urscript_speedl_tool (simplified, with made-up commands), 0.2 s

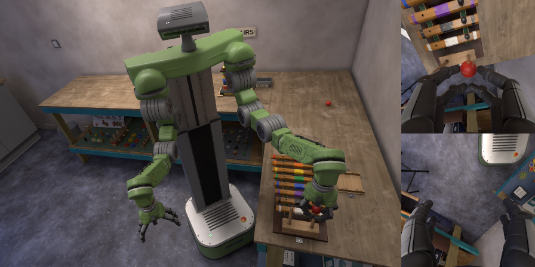R -298 853 500, 0 100 0, 92 0 38, 126, tips 18 -74 147, 18 74 147, -18 74 147, -18 -74 147. L 276 780 464, 0 100 1, 86 0 -52, 29, tips 19 23 147, 18 -22 147, -18 -8 142, -18 8 143. Base. Camera 955, -10 62 78, 99 15 0

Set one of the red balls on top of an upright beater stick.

right: speedl(in_tool([0.000, 0.000, 0.000, 0.00, 0.00, 0.00]), a=5)
right: rq_move(0)
right: set_thumb([0.000, 0.000, 0.000])
right: set_index([0.000, 0.000, 0.000])
right: set_middle([0.000, 0.000, 0.000])
right: set_ring([0.000, 0.000, 0.000])
left: speedl(in_tool([0.001, -0.001, 0.002, 0.00, 0.00, 0.00]), a=5)
left: rq_move(190)
left: set_thumb([0.000, 0.010, 0.001])
left: set_index([0.000, -0.009, 0.001])
left: set_middle([0.000, -0.005, 0.000])
left: set_ring([0.000, 0.005, 0.000])
set_base([0.000, 0.000, 0.00])
